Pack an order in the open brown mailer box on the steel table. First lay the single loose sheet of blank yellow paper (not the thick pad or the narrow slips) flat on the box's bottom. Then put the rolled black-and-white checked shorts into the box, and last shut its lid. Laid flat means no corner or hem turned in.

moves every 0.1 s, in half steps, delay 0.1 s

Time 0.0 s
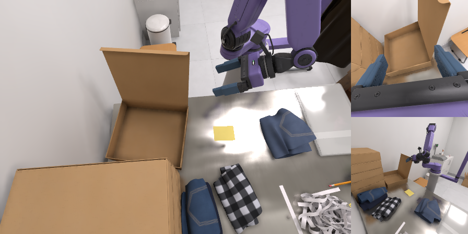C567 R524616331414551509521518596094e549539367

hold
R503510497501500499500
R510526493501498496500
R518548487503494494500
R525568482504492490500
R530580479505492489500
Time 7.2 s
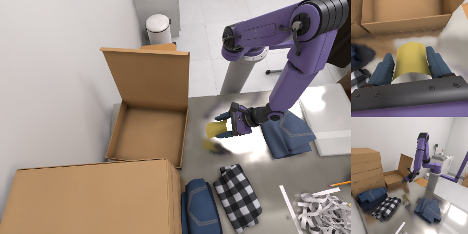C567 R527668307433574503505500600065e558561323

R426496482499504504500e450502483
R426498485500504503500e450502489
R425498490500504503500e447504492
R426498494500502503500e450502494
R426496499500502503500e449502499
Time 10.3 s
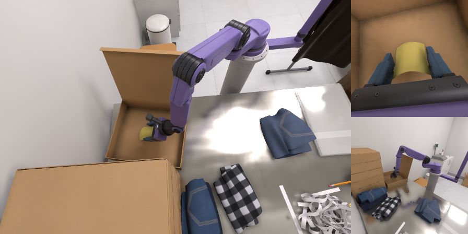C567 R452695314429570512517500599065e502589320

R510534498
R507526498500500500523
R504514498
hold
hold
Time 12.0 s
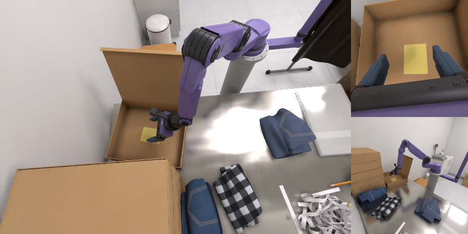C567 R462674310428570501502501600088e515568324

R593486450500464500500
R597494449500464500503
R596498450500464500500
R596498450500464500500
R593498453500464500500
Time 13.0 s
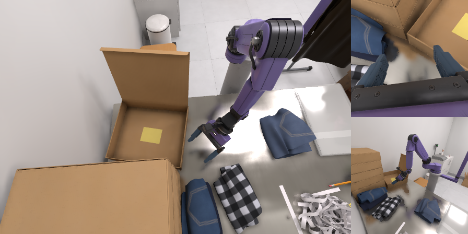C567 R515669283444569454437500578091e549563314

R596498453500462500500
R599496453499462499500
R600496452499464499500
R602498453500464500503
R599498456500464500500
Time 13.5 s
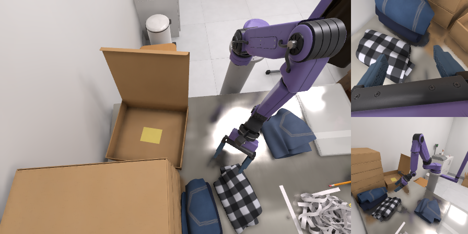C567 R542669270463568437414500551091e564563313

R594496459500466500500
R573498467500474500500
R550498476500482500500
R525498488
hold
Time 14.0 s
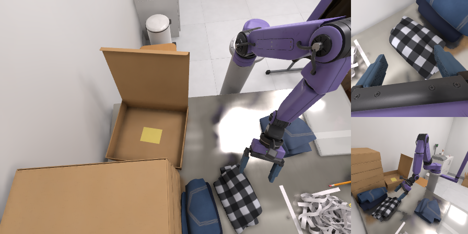C567 R562668261479568430404500529094e571563313

hold
hold
hold
R495516487500498500500
R491532472500496500500
R486550457499494499500
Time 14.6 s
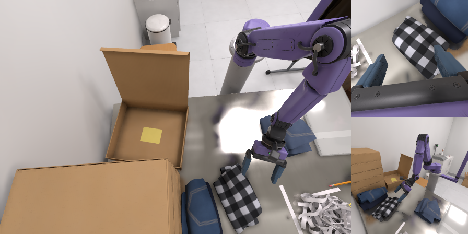C567 R562670258480568430404500527094e570566310

R484564447499490499500
R487572449500492500500
R487574461500494500500
R494570478
R497560492500498500500
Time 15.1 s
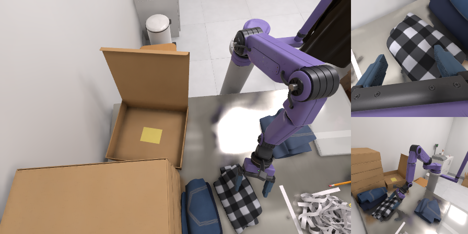C567 R558689246485568428402500521094e565585299

R500546497
R500532500
R501520501
R502516504503500497460
R502516504501500496460
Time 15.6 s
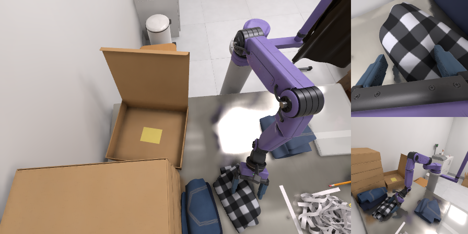C567 R558696245483567428402498521094e566591297

R502516504503500494460
hold
hold
R506516503503498494490
R507516504504498496490
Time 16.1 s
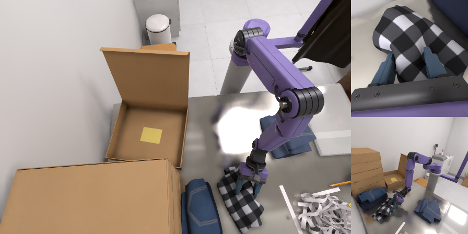C567 R557696245483566427402498521055e566592297

R506516505505498494490
R504516504504498493490
R504516504503500494490
R506516505504500496490
R506516505504498496490
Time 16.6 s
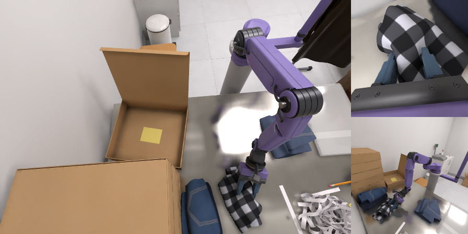C567 R558696245483566427402499521040e566592297

R506516505504498496490
R506516505504500496490
R506518505505500494490
R506518505505498494490
R506518505506498497490
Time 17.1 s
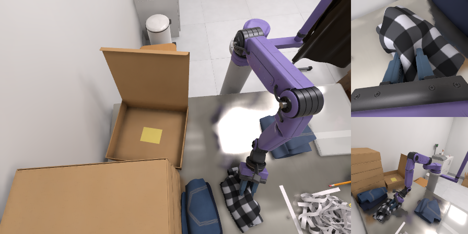C567 R558696245484566427402499521028e565591297

R506518505506500497490
R503518506506500497490
R504518507504498496490
R504518507504498496490
R503518506506500497490
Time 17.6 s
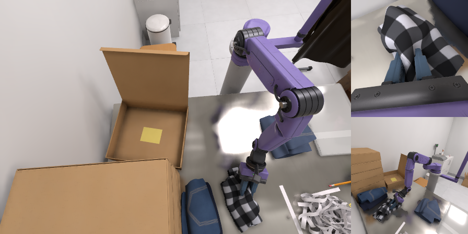C567 R558696245484566427402499521024e565592297

R503518506506500497490
hold
hold
R503500511506502497500
R502478518506504497500
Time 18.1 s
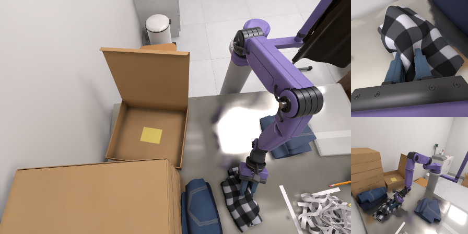C567 R558695246484567427402499521023e566590297

R499448521503506497500
R495422523501508499500
R497410524500510500500
R497408524500510500500
R494408527500510500500
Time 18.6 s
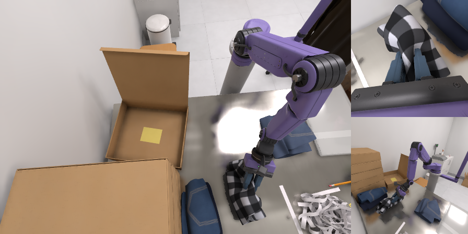C567 R557675252480569430404500528022e566570307

R490408529499512501500
R481412535499518501500
R472418542500522500500
R456432549500526500490
R442448556501532501500
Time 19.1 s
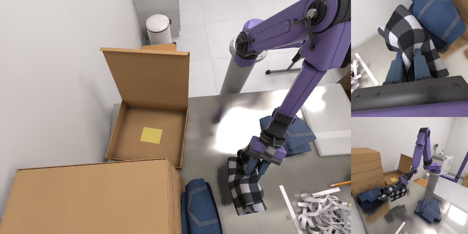C567 R551652263468568434410501544021e564551325

R434468559501536501500
R430486557500538500500
R424494555500538500500
R421496555501538501500
R424496552501536501500
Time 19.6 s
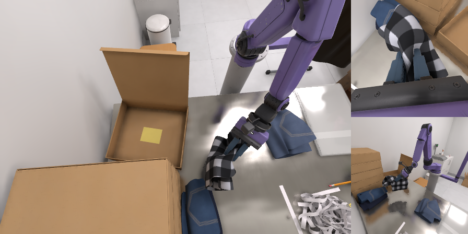C567 R531648279448569450430500572020e559546334

R422496551501536501500
R421494549501536501500
R422496548500536500500
R421496546500536500500
R422496545501536501490
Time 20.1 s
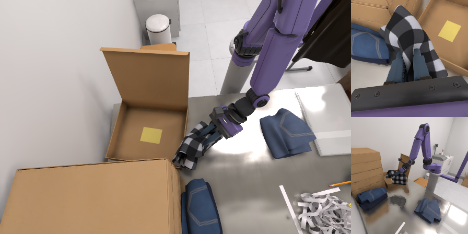C567 R509647293435570470458499591019e551545337

R422496542501538501500
R423498541500536500500
R422498542500536500500
R423496541501536501500
R423496541501536501500
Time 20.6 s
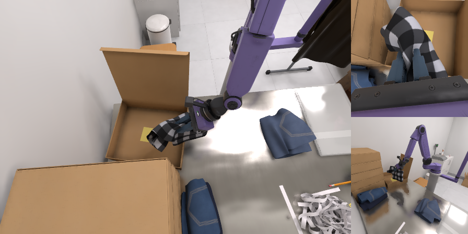C567 R488646304429570494490498600018e541546337

R425496539500536500500
R425498539500538500500
R425498539501536501500
R425496539501536501500
R425496539501536501500
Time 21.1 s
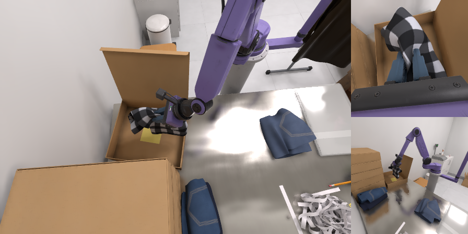C567 R466645316431570519525498597018e528550336

R426498538501534501500
R430498536500532500500
R447496527500524500500
R464496518501516501500
R482498508500510503500
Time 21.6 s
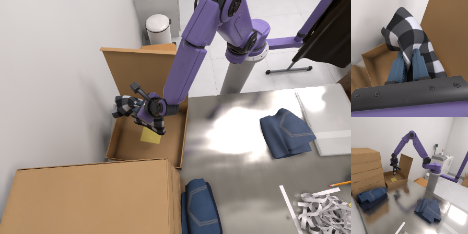C567 R450645324438570537548497588017e517556336

hold
hold
hold
hold
R501500501500502500500
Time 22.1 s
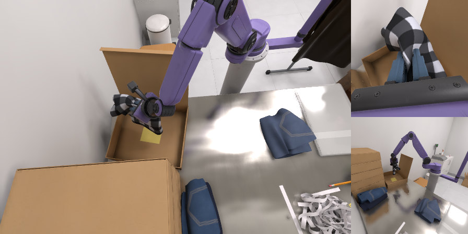C567 R450645324438569537549497587017e517556336

hold
hold
hold
hold
hold
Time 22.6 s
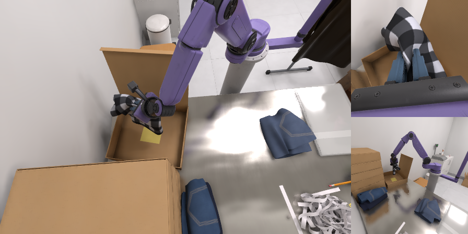C567 R450645325438569537550497587017e517556336

hold
hold
hold
hold
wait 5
R500520500
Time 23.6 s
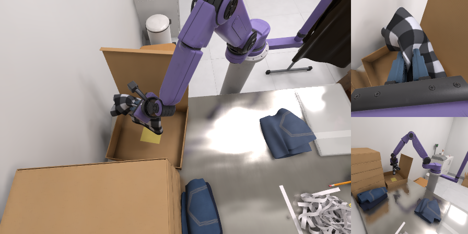C567 R450645325438569537550497587017e517556336

R501544501
R503568503
R504584501
R507586493
R506582481
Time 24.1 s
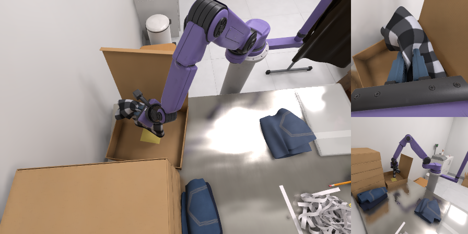C567 R450662325438569538550497587017e510567328

R506572467
R506564459
R506560456
R506558456
R506556462
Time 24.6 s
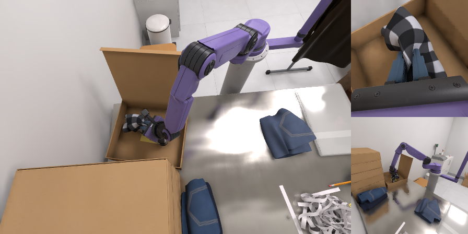C567 R451681315438569538550497587017e508584317

R505554472
R502548486
R502538489499498499540
R503522497500500497540
R501508501500500497540
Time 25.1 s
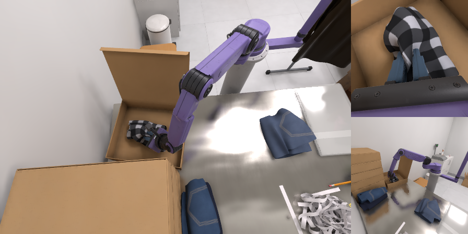C567 R452693309438569537549497587017e507594313

R503506503499500499540
R502506504499500499540
R500502503500500500530
hold
hold
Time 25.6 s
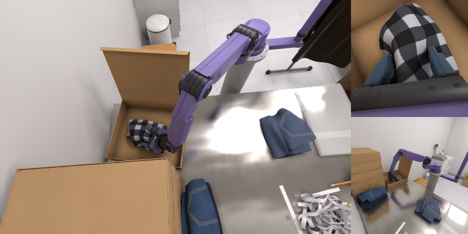C567 R452694309438569537548496587081e507594313

hold
hold
hold
R500480500
R500456500
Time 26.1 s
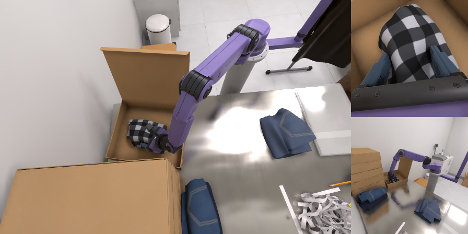C567 R452692309438569537549497587081e508593313

R500430500
R499412501
R499406501
R500410500
R500428500
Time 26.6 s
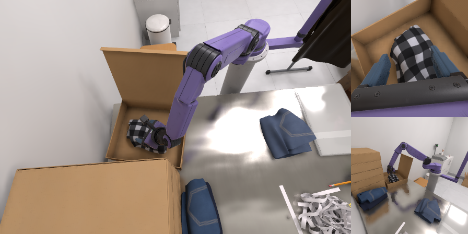C567 R452669309438569537549497587081e512575319

R500452500
R500476500
R500492500
hold
hold
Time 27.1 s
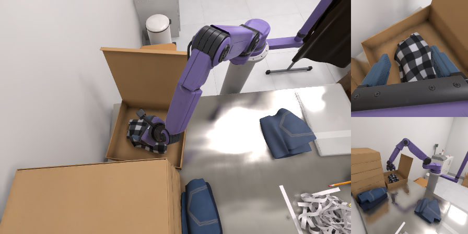C567 R452662309438569537549497587081e514570321

R498486511499504499494
R498466526499506499483
R496446543499508499500
R496430554497510497470
R495422561497512497500
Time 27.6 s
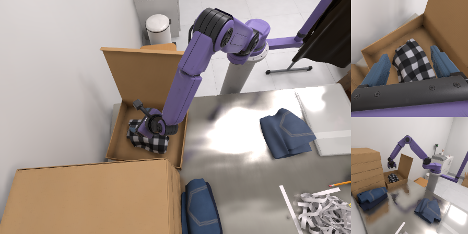C567 R452651318442571539554498584057e516561330

R496420562497512497482
R496420562497512497500
R495418564497512497488
R495418564499512499500
R495420564499512499489
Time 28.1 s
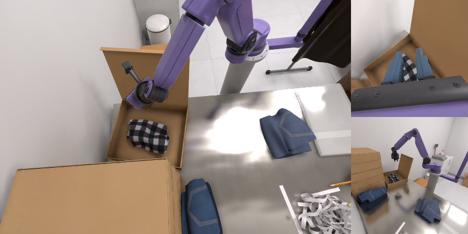C567 R451628335448573543563499578027e523548347

R496424568497514497500
R498428572497514497493
R501440581497514497500
R504450589497514497493
R507464595498514496500
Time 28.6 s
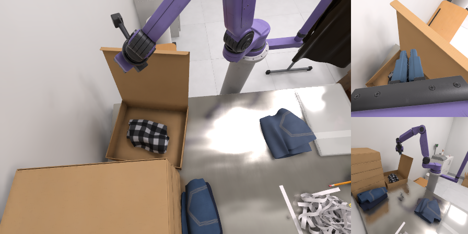C567 R451610357456576547573500569000e530541362

R510476597497514497500
R512490599497514497500e526492533
R513500592497512497500e523496519
R512506569499508499500e516498512
R509506546499506499500
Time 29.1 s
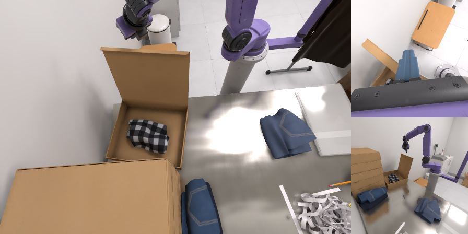C567 R454607382463579549580500560000e536539371

R504504523
R502502507
hold
hold
R499520499
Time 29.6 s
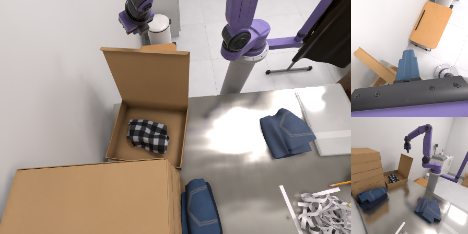C567 R455608385464579549581500559000e537539372

R499542499
R498556496501500501500
R497558486
R494532456501496501500
R491500425501492501500
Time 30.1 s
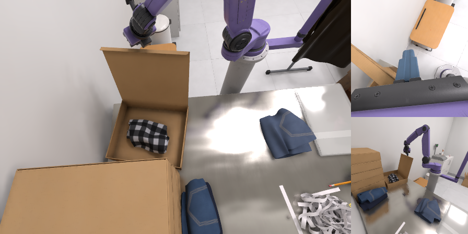C567 R454620380463578550580500560000e531541368

R486484413501490501500
R482484411500490500500
R477488410500488500500
R477494410501488501500
R482500409501488501500
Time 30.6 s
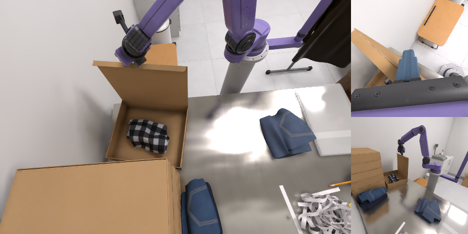C567 R448616355457577547573500568000e526543358

R486506407501488501500
R489516410503488503500
R492526413503486503500
R493536417500486503500
R493544420500488503500
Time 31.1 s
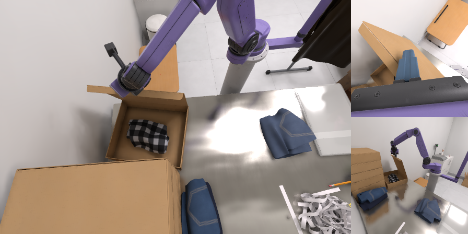C567 R445622331450576543565500576000e521550344

R495556427501488501500
R498566435501486501500
R498574443501486501500
R498576446501486501500
R499578455501486501500
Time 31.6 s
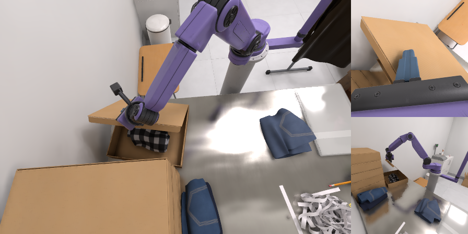C567 R444640312444574537555499584000e516560331

R500582462500486503500
R502586469500484503500
R505586474501484501500
R505588480500484503500
R505586483500484503500
